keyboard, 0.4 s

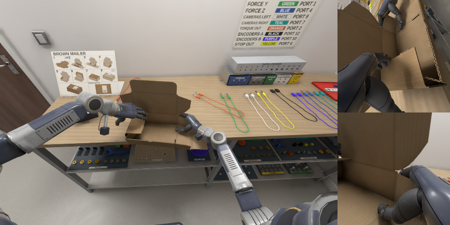R 52 566 493, -72 62 30, -12 -54 83, 48, tips 27 17 123, 21 83 125, 4 76 125, -12 74 122, -27 75 110. L -188 496 450, -13 93 34, -95 -2 -31, 96, tips 15 18 119, 22 -119 118, 4 -114 121, -13 -113 118, -27 -108 100. Base. Head -5 44. Camera 1471, 0 69 72, 100 0 0

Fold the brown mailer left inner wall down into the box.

R> z7 L> a2 s16 k1 q15 index -1 5 2 middle 1 1 1 little -1 -2 -2
